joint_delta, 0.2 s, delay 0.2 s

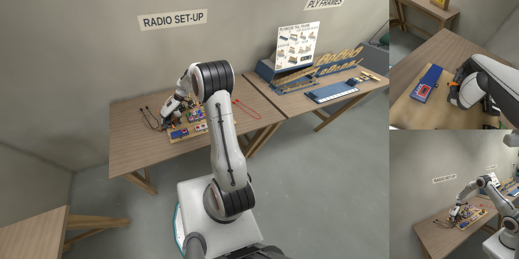R joints -3 38 92 -119 -82 95, 559 148 15, -21 -5 -98, -10 100 -3, 1, tips 26 50 154, 26 84 157, 8 61 106, -14 57 94, -30 55 85. Torso joints 508. Base. Camera 10 139 715, 57 -15 -81, -25 -97 0

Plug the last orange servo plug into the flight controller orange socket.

R504516488511486495499t501522489i504479488m501499494r500500496l501501495 B500500500
